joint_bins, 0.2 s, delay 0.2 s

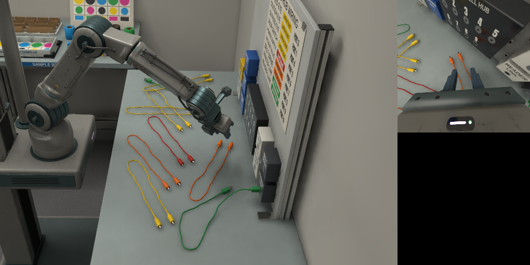R joints 25 30 6 90 38 53 -91, 651 -95 120, 37 44 -82, 76 -65 0, 31. Torso joints 444. Base. Camera 495 -1257 968, 5 81 -59, 100 -3 4

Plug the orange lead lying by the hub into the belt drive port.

125 144 133 117 123 130 116 71 128 128 128 128
